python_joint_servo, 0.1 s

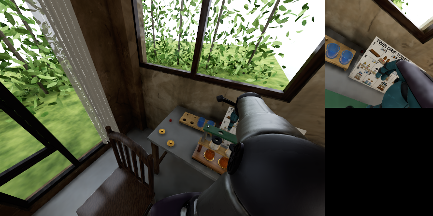R joints 31 -2 -11 108 -10 38 14, 383 -295 1092, -1 0 -100, 64 -77 -1, 63, tips 15 6 124, 23 83 125, 6 86 125, -10 40 66, -22 39 60. Torso joints 630. Base. Camera 26 141 1529, 78 -11 -62, -14 -99 0
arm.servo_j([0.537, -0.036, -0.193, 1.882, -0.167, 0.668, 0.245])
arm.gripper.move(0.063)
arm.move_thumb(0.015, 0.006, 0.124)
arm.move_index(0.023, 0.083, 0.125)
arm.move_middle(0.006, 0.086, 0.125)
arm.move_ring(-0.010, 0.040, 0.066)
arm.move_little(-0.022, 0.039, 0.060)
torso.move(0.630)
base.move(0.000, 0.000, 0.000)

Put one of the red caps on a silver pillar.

arm.servo_j([0.493, 0.144, -0.169, 1.700, -0.343, 0.729, 0.611])
arm.gripper.move(0.042)
arm.move_thumb(0.015, 0.018, 0.124)
arm.move_index(0.023, 0.071, 0.125)
arm.move_middle(0.006, 0.074, 0.125)
arm.move_ring(-0.010, 0.041, 0.066)
arm.move_little(-0.021, 0.039, 0.061)
